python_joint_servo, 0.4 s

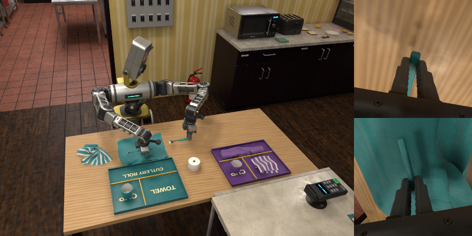R joints 100 -1 -110 45 -49 104 -46, 469 -18 38, -47 0 -88, 88 0 -47, 8. L joints 109 57 -104 99 101 -91 -49, 452 286 57, 0 -1 -100, 100 0 0, 13. Torso joints 289. Base. Camera 1707 -229 1178, -77 26 -58, 29 95 4
right.servo_j([1.753, -0.011, -1.926, 0.793, -0.855, 1.808, -0.801])
right.gripper.move(0.008)
left.servo_j([1.909, 0.989, -1.814, 1.722, 1.763, -1.582, -0.858])
left.gripper.move(0.013)
torso.move(0.289)
base.move(0.000, 0.000, 0.000)

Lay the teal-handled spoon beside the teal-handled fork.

right.servo_j([1.727, -0.021, -1.934, 0.777, -0.870, 1.794, -0.820])
right.gripper.move(0.005)
left.gripper.move(0.009)
